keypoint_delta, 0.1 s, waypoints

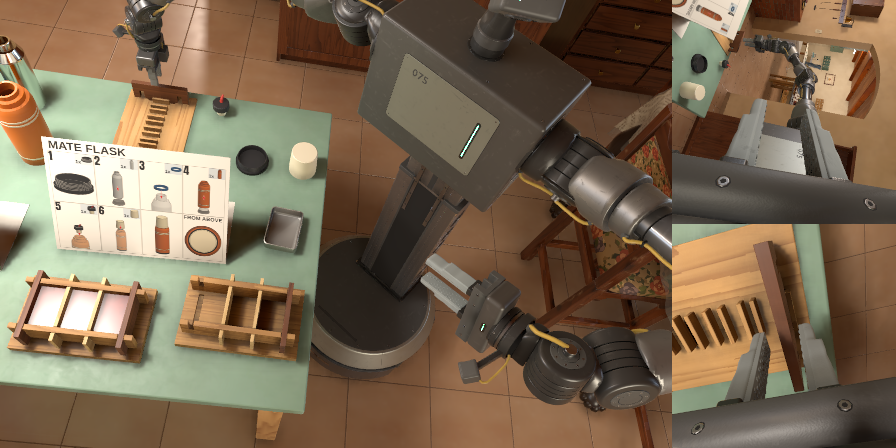R -354 1180 1126, 0 100 0, 7 0 100, 27. L 245 688 327, -65 24 72, -7 -96 27, 32. Camera 1286, 12 86 50, 99 -14 0

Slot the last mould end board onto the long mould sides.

R503541499503499498503500498 L499500500501500500501500500
